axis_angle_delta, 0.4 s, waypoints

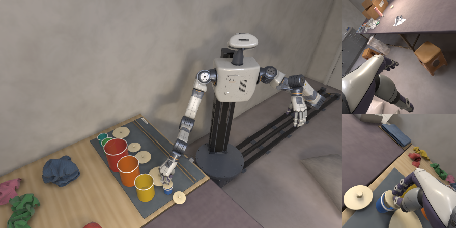R 670 -501 100, 14 -9 -99, 70 -70 16, 2, tips 14 37 123, 24 51 125, 6 57 126, -10 43 56, -22 42 51. L 441 250 342, 0 0 -100, -100 0 0, 96, tips 15 12 123, 21 -106 124, 4 -106 125, -13 -107 122, -28 -104 102. Base. Camera 1499 -494 1253, -78 2 -62, 4 100 -2

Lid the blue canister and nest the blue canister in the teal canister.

right position: -0.2 0.5 -0.1; rotation: -0.72 -0.69 0.00 19.0; gripper: 0.0; thumb: 0.3 1.7 -0.7; index: -0.2 -0.8 -0.4; middle: -0.1 -1.5 -0.8; ring: 0.0 0.0 0.0; little: 0.0 0.0 0.0
left position: 0.0 0.0 0.0
base: 0.0 0.0 0.0
